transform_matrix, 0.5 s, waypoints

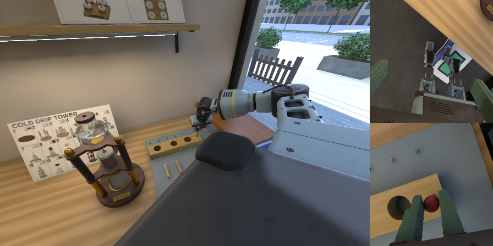R 425 -583 116, 28 -19 -94, -56 -83 0, 21. L 328 159 468, 0 0 -100, 0 -100 0, 110. Base. Head -50 38. Camera 95 -66 635, 51 -60 -62, -77 -64 0
right matrix: 0.776 -0.564 0.282 0.425 -0.529 -0.826 -0.194 -0.583 0.342 0.002 -0.940 0.116; gripper: 0.021
left matrix: 1.000 0.000 -0.001 0.328 0.000 -1.000 -0.001 0.159 -0.001 0.001 -1.000 0.468; gripper: 0.110
base: 0.000 0.000 0.000
head: -0.874 0.663

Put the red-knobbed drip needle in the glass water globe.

right matrix: 0.776 -0.563 0.283 0.425 -0.529 -0.826 -0.194 -0.582 0.343 0.001 -0.939 0.133; gripper: 0.010
left matrix: 1.000 0.000 -0.001 0.329 0.000 -1.000 -0.001 0.159 -0.001 0.001 -1.000 0.468
head: -0.874 0.661
